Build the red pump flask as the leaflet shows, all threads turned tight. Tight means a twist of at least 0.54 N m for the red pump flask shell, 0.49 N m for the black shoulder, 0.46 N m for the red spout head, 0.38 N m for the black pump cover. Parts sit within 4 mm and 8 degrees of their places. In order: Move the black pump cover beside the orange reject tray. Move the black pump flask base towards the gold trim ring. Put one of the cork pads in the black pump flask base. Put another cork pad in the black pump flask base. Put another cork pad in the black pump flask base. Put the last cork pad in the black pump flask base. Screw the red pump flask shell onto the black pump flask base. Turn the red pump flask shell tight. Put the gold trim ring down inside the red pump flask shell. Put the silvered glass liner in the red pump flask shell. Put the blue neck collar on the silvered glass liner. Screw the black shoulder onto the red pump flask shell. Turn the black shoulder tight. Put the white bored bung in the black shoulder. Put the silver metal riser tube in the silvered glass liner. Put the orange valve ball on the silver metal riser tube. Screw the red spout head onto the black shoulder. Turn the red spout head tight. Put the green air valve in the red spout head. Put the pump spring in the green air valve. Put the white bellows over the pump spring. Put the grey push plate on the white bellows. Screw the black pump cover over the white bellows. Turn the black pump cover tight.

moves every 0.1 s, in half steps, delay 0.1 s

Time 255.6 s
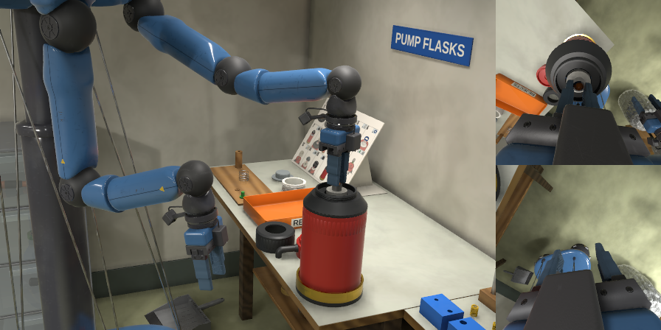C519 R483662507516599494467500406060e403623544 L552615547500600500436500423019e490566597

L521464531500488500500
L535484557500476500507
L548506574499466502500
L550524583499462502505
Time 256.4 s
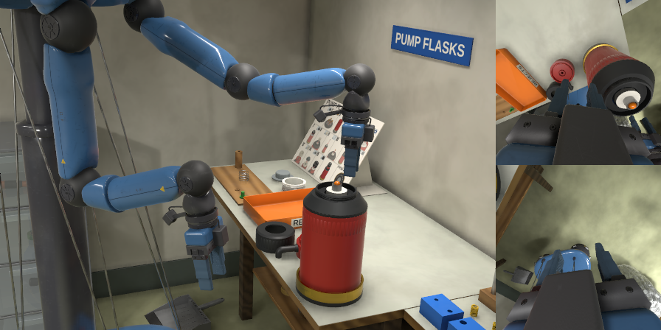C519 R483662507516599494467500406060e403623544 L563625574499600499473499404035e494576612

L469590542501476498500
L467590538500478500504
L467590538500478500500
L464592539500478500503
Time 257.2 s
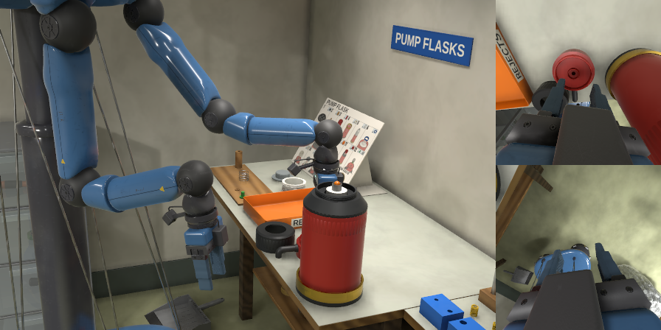C519 R483662507516599494467500406060e403623544 L549664591500600500506500400047e477601625

L491524511
L496508502500498500503
hold
L500498500
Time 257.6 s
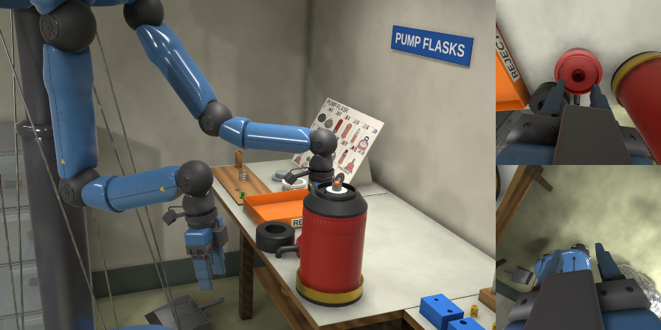C519 R483662507516599494467500406060e403623544 L548667592500600500509500400048e476602626

hold
hold
L500502500
L500518500
L498534499
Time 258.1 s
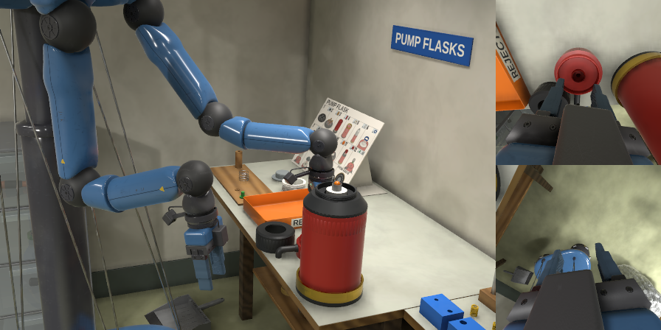C519 R483662507516599494467500406060e403623544 L548668592500600500509500400050e476602626

L498542499
L500542500500500500528
L500538500
L500530500
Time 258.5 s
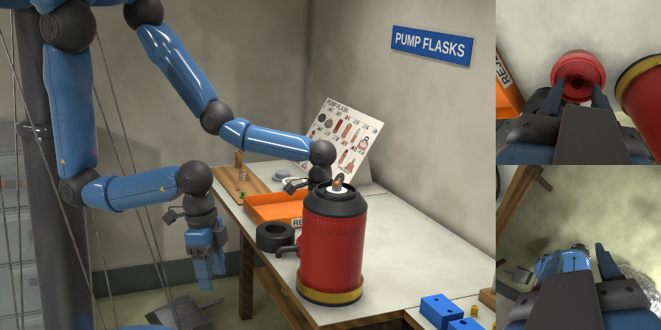C519 R483662507516599494467500406060e403623544 L548677592499600500509500400050e478601625

L500516500
L500504500
hold
hold
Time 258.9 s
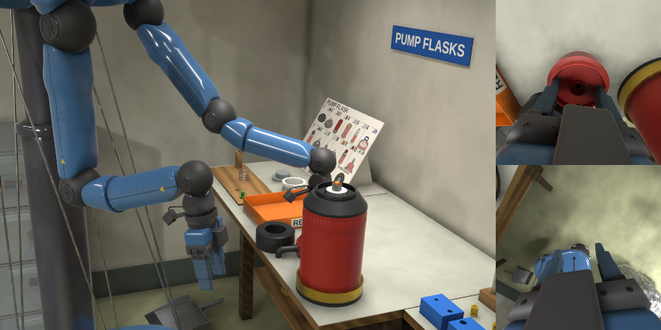C519 R483662507516599494467500406060e403623544 L548680592500600500509500400066e478600624

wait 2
L500496500
L501478498
L508454495500494500500
L526440492501476498500
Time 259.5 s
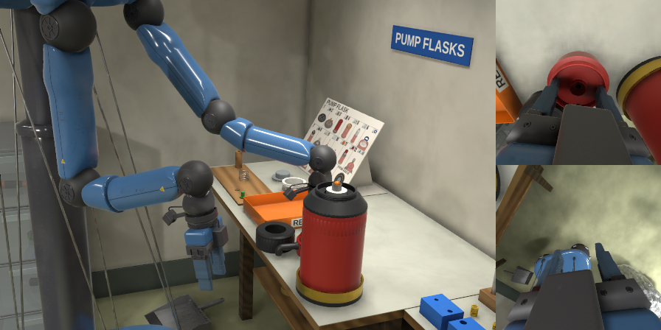C519 R483662507516599494467500406060e403623544 L549674591500600500513500401066e478601625

L545436495501460498500
L548426513500454500500
L544414532499454502500
L540408541500452500500
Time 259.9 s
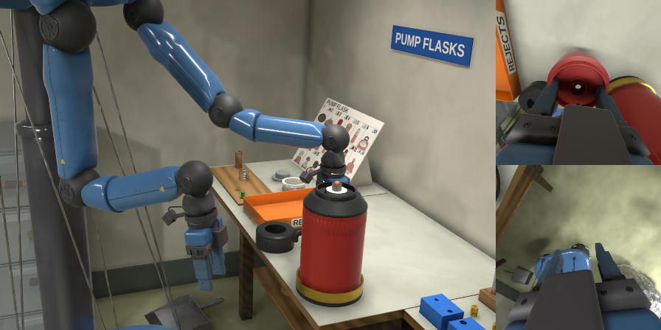C519 R483662507516599494467500406060e403623544 L558659594500600500542500409066e485595625

L538408542500450500500
L540408539500446500500
L541406532500446500500
L542404516500456500500
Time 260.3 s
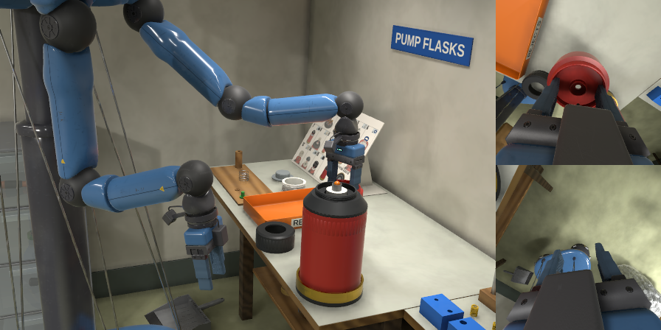C519 R483662507516599494467500406060e403623544 L567639603500600500574500433066e491588628

L540404496500464500500
L531406472502472501500
L518410452502476501500
L504416437500480500500
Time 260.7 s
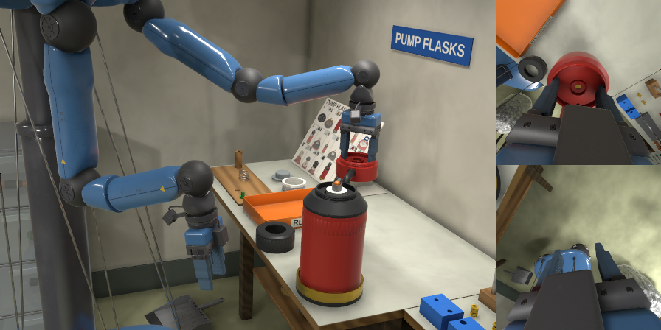C519 R483662507516599494467500406060e403623544 L574618598500600500588500452066e500574623

L494422426500484500500
L488426420500484500500
L484432420500482500500
L474452413498482499500
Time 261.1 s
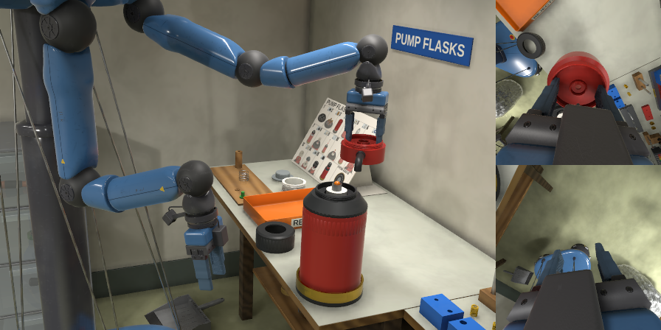C519 R483662507516599494467500406060e403623544 L572602581500600500593500464066e502562613

L464470407498482499500
L457486403500482500500
L454496403500482500500
L447510411500478500500
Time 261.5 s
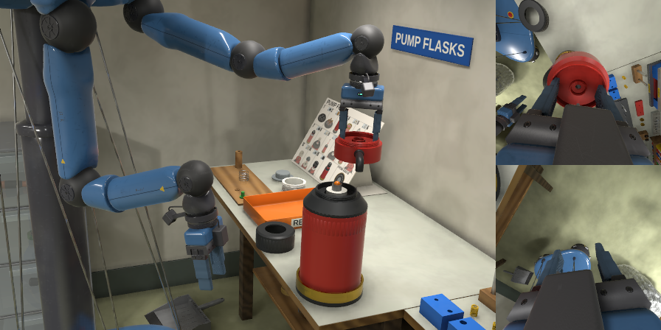C519 R483662507516599494467500406060e403623544 L562599557500600500598500480066e497556602

L444522423500474500500
L450530448498476499500
L460530473498480499500
L477518491499488502500
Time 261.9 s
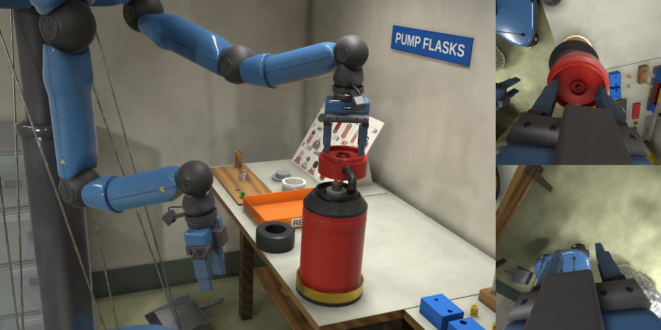C519 R483662507516599494467500406060e403623544 L553605548501600500600499495066e491562596

L494504499
hold
L500500500500500500500
hold
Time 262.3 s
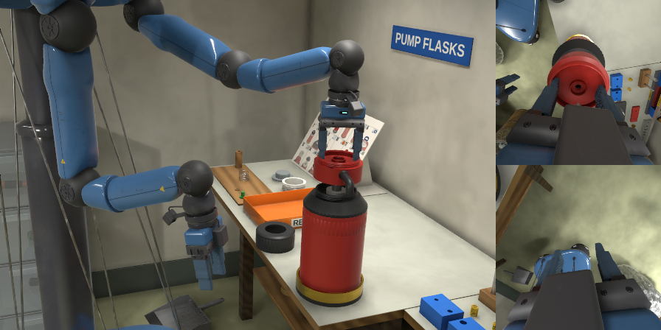C519 R483662507516599494467500406060e403623544 L552605547500600500600500497066e491562596

hold
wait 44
L498500499
L499504497
L499506497
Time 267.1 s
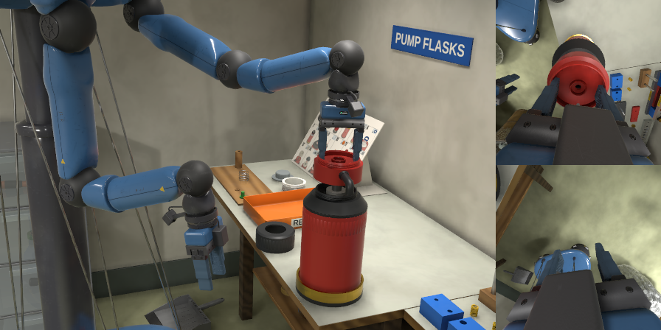C519 R483662507516599494467500406060e403623544 L552606547500600500600500497067e491562596

L500508500
L499508502
L499508502
L500508500
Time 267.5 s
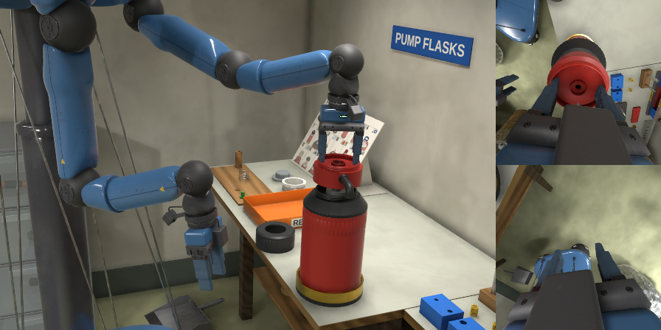C519 R483662507516599494467500406060e403623544 L552608547500600500600500497067e490563596

L500510500
L500508500
L500508500
L500508500
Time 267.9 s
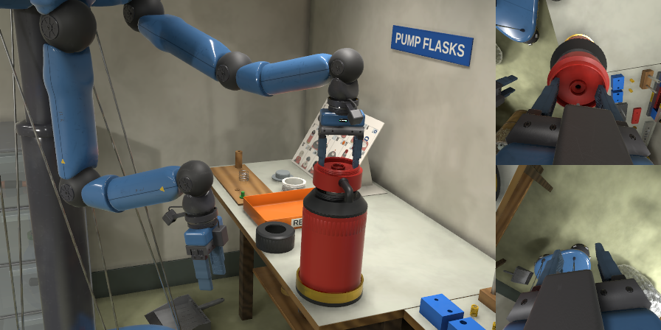C519 R483662507516599494467500406060e403623544 L552610547500600500600500497067e490563596

L500508500
L498508499
L498508499
L500510500
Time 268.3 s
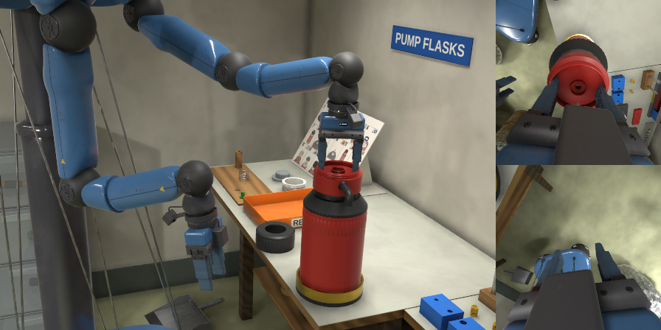C519 R483662507516599494467500406060e403623544 L552612547500600500600500497067e490564596

L499510502
L499508502
L500506500
L500504500
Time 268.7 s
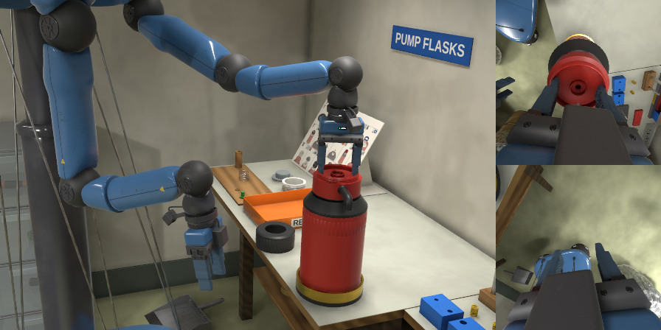C519 R483662507516599494467500406060e403623544 L552614547500600500600500497066e490564597

hold
L500502500
hold
hold
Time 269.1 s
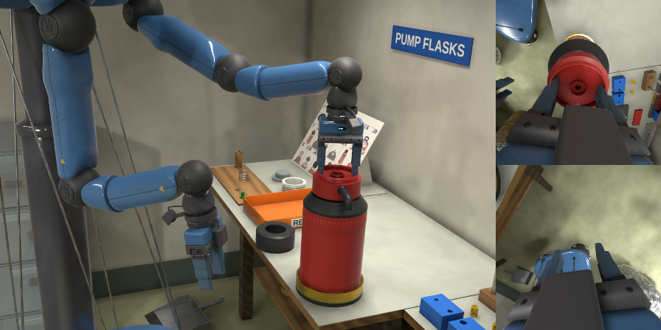C519 R483662507516599494467500406060e403623544 L552614547500600500600500497066e490565597

L500502500500512500500
L500504500500544500500
R500500500 L500506500500572500500
L500506500500584500500
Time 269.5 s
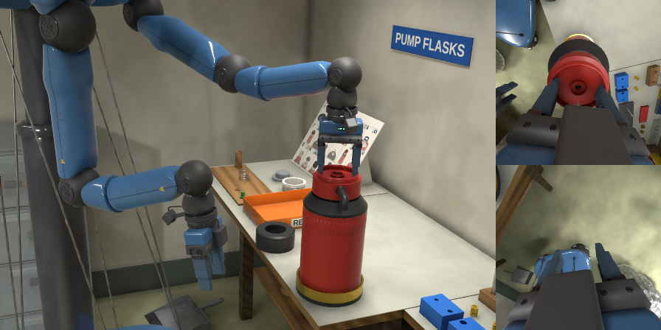C519 R483662507516599494467500406060e403623544 L552614547500600500595500469067e490565597

L501508498500586500500
L501508498500586500500
L501508498500584500500
L501508498500584500500
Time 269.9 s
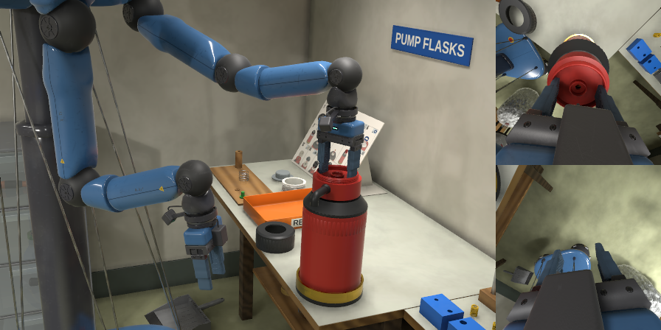C519 R483662507516599494467500406060e403623544 L552614547500600500564500423067e490564597

L501510498501586498500
L501510498501586498500
L501510498500584500500
L501510498500584500500
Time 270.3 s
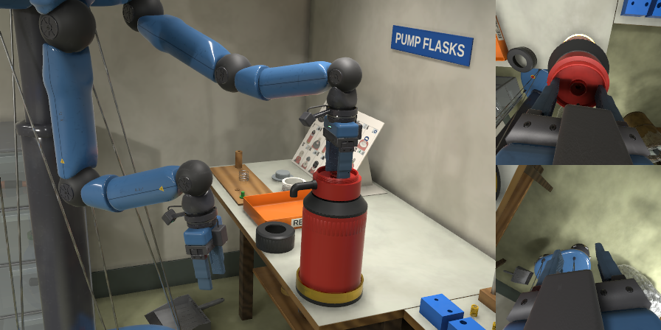C519 R483662507516599494467500406060e403623544 L552615547500600500499500400067e490564597

L501510498500586500500
L501510498500586500500
L501508498500584500500
L501510498498584499500
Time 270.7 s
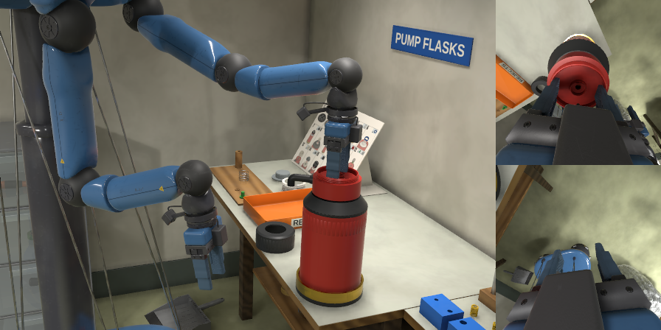C519 R483662507516599494467500406060e403623544 L552615547500600500440500420067e490564597

L501510498498586499500
L501510498500586500500
L501508498500584500500
L501508498498584499500
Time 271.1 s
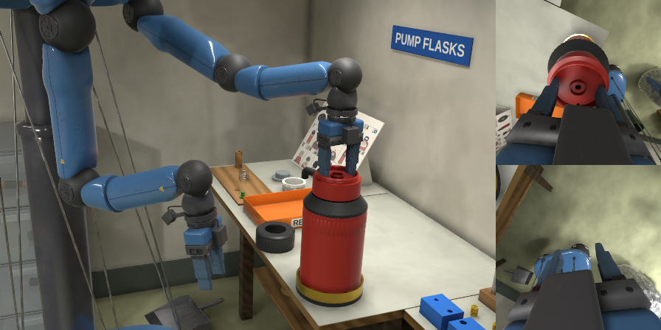C519 R483662507516599494467500406060e403623544 L552615547500600500407500464067e490564597

L501510498498586499500
L501510498500586500500
L499510497500584500500
L499508497498584499500
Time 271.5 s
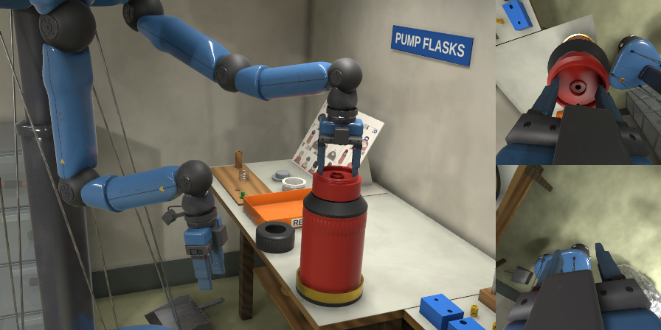C519 R483662507516599494467500406060e403623544 L552615547500600500406500533067e490564597

L501510498498586499500
L501510498500586500500
L499508497500584500500
L499508497498584499500
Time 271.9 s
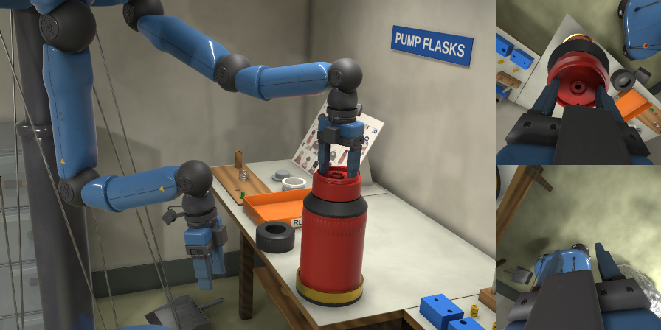C519 R483662507516599494467500406060e403623544 L552615547500600500443500582067e490564597

L501510498500586500500
L501510498500586500500
L498510499498584499500
L498510499500584500500
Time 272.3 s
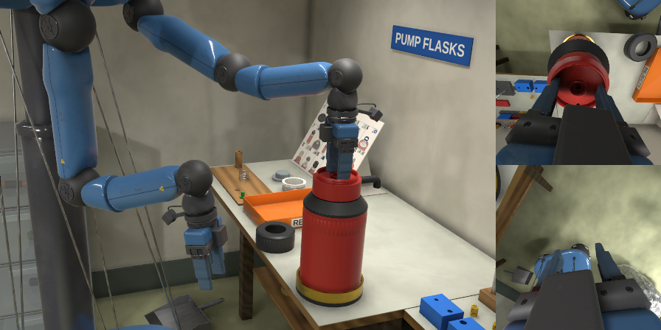C519 R483662507516599494467500406060e403623544 L552615547500600500495500600067e490565597

L501510498500584500500
L500510500500558500500
L498510499500524500500
hold
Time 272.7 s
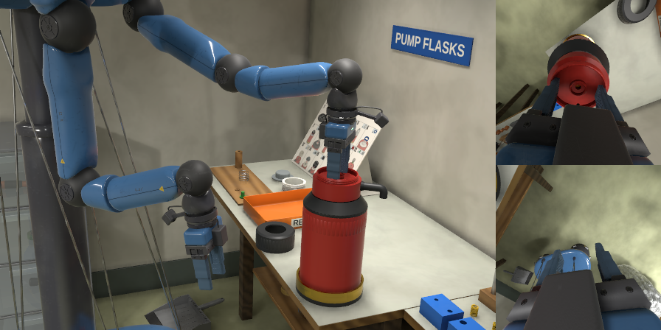C519 R483662507516599494467500406060e403623544 L552615547500600500543500590067e490565597

hold
hold
L500504500
L500500500500500500490
L500498500500500500490
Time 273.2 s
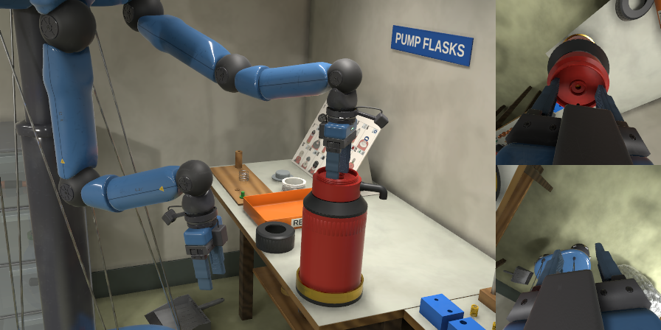C519 R483662507516599494467500406060e403623544 L552615547500600500543500590067e490565597

L498498499500500500490
hold
L500498500500494500500
L500500500500458500500
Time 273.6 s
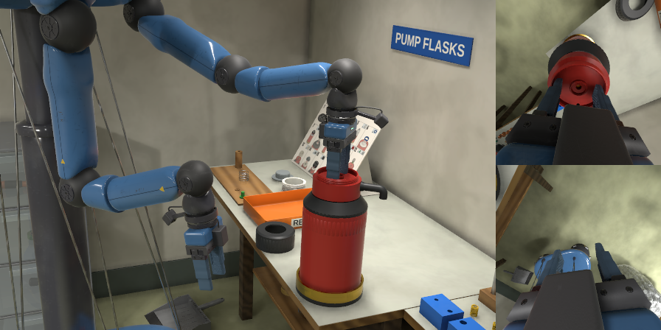C519 R483662507516599494467500406060e403623544 L552615547500600500543500591057e490565597

L500500500500418500500
L500500500500402500500
L500498500500398500503
L500498500500398500500
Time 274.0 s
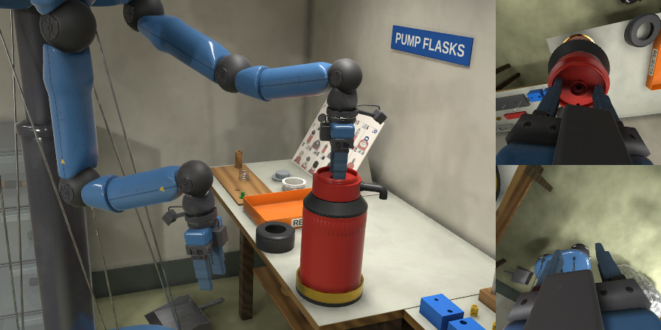C519 R483662507516599494467500406060e403623544 L552615547500600500475500597057e490565597

L500500500500398500500
L499500502500398500500
L499500502500398500500
L500500500500398500500
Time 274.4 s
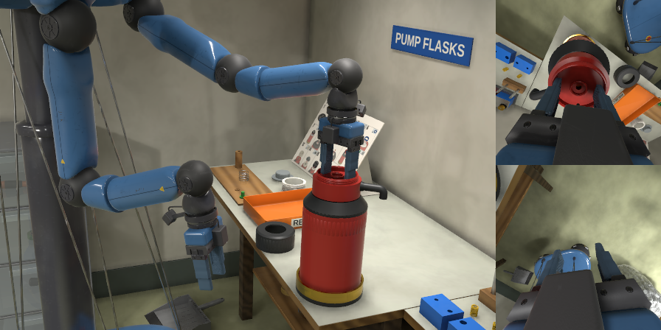C519 R483662507516599494467500406060e403623544 L552615547500600500414500552060e490565597

L500500500500398500500
L500498500500400500500
L500500500500398500500
L500500500500398500500
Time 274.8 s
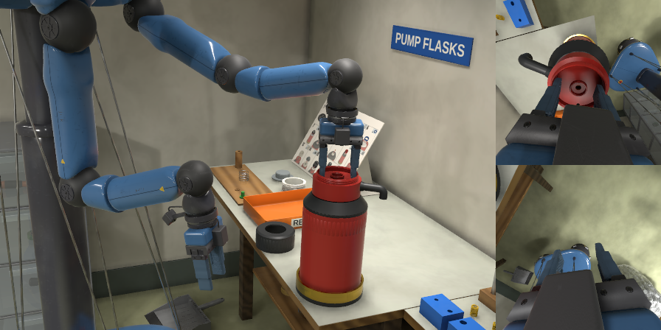C519 R483662507516599494467500406060e403623544 L552615547500600500401500487060e490565597

L499500502500398500500
L499498502500398500500
L498498499500398500519
L498498499500398500500
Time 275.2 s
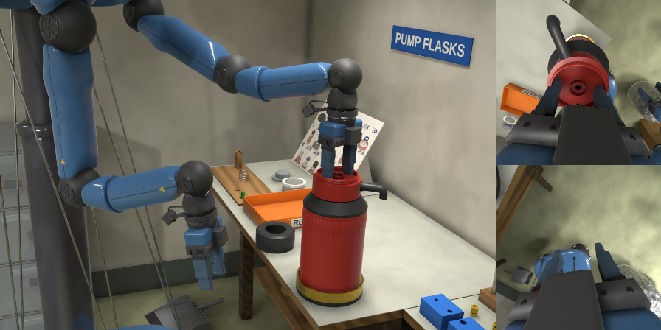C519 R483662507516599494467500406060e403623544 L552615547500600500446500416060e490565597

L500500500500406500500
L500500500500442500500
L500500500500480500500
hold
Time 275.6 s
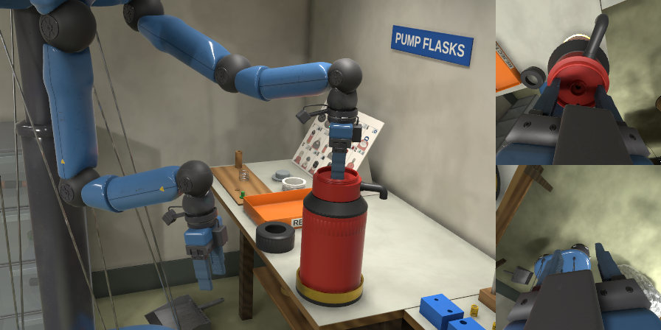C519 R483662507516599494467500406060e403623544 L552615547500600500488500401066e490565597

hold
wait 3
L500502500
L500508500
L500514500500522500500
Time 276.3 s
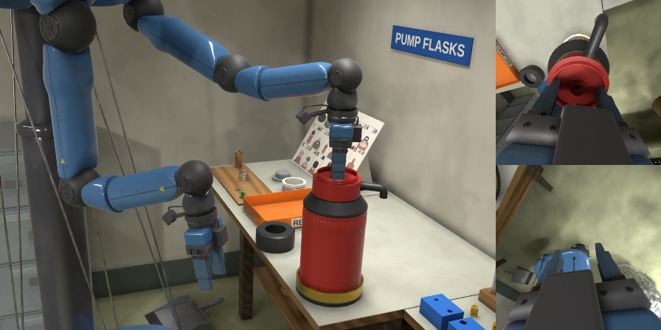C519 R483662507516599494467500406060e403623544 L552615547500600500488500401066e490565597

L500520500500556500500
L500526500500578500500
L500530500500586500500
L500534500500586500500
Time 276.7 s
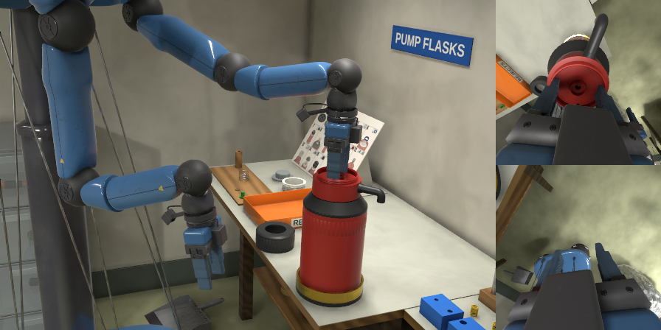C519 R482662507516598494467500406060e403623544 L552615547501600500441500419067e490564597

L500536500502586501500
L500538500502588501500
L500538500502588501500
L500540500502586501500
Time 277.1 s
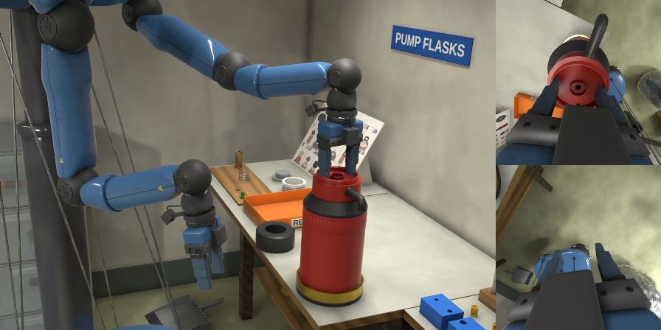C519 R482661507516598494467500406060e403623544 L552615547501600499407500463067e490564597

L500540500502586501500
L500540500502586501500
L500540500502586501500
L500540500500582500500
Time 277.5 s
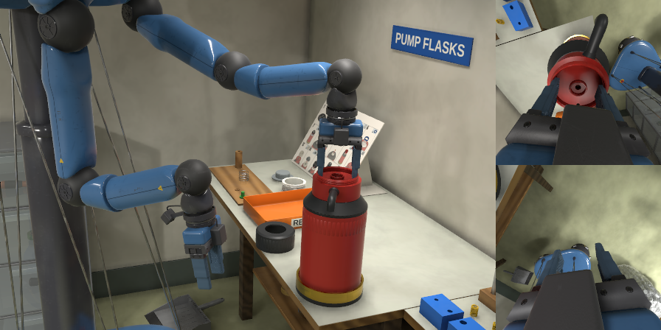C519 R482661507516598494467500406060e403623544 L552615547500600499403500525067e490563597

L500540500501566498500
L501538498501550498500
L501538498500542500500
L500540500500538500500
